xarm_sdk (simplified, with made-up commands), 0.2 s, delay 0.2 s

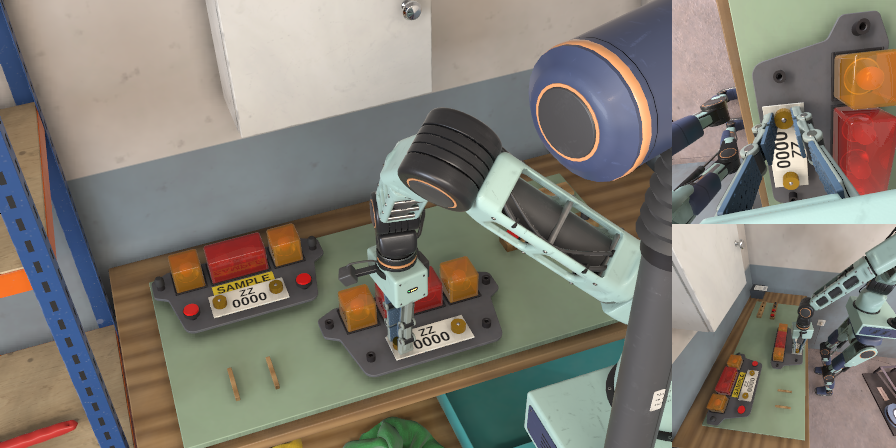R 400 240 69, 1 0 -100, 99 16 1, 23. Base. Camera -565 561 1187, 74 -18 -64, -30 -95 -8
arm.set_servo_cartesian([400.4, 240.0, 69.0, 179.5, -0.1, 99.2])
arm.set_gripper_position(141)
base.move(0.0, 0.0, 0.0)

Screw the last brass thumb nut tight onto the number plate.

arm.set_servo_cartesian([400.0, 240.5, 70.9, 179.5, -0.4, 46.4])
arm.set_gripper_position(105)
base.move(0.0, 0.1, 0.0)
